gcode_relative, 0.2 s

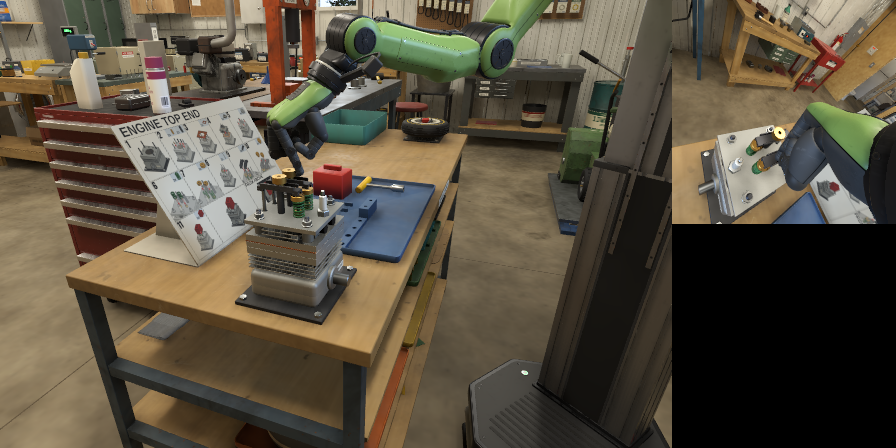R 673 -232 1036, 0 0 -100, 98 -21 -1, 0, tips 21 43 81, 18 42 122, 6 43 75, -10 40 66. Base. Camera 969 364 1240, -48 -77 -42, -85 53 -1

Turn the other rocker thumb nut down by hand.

G91 G1 X2.4 Y5.9 Z0.5 A-0.2 B0.2 C1.1 S0.0
M100 (base) 0.1 0.0 0.0
